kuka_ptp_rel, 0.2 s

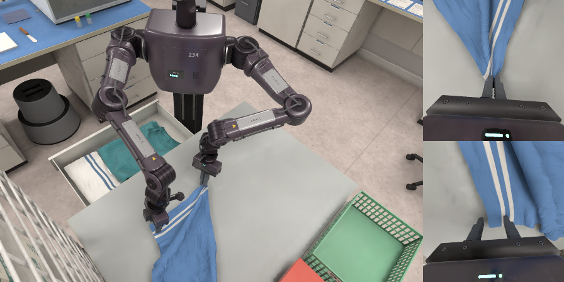R joints 88 2 -121 53 -64 5 23, 614 -72 797, 15 -11 -98, 84 54 7, 44. L joints 77 41 -101 117 -65 -36 128, 434 104 816, 35 -8 -93, -50 -86 -12, 4. Torso joints 709. Base. Camera 985 83 1816, -61 4 -79, -3 100 7

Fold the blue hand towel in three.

R: PTP_REL {A1 -0.34, A2 0.15, A3 0.08, A4 -0.37, A5 0.63, A6 0.20, A7 -0.33}
R: GRIP(38.1)
L: PTP_REL {A1 0.00, A2 -0.01, A3 0.00, A4 -0.09, A5 0.05, A6 0.06, A7 -0.09}
L: GRIP(0.0)
